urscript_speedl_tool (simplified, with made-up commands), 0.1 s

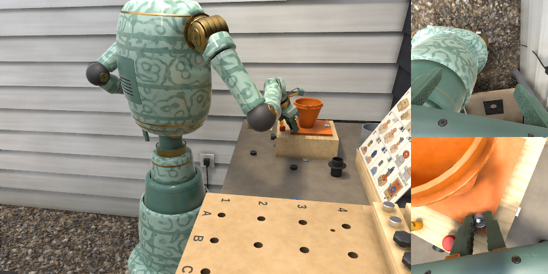R 340 558 1381, 45 87 20, 40 1 -92, 18. L -267 667 1626, 10 99 -5, 57 -1 82, 110. Base. Camera 1395, -1 39 92, 100 4 0

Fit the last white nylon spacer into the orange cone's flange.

right: speedl(in_tool([0.000, 0.000, 0.000, 0.00, 0.00, 0.00]), a=5)
right: rq_move(186)
left: speedl(in_tool([0.000, 0.000, 0.000, 0.00, 0.00, 0.00]), a=5)
left: rq_move(0)
set_base([0.000, 0.000, 0.00])
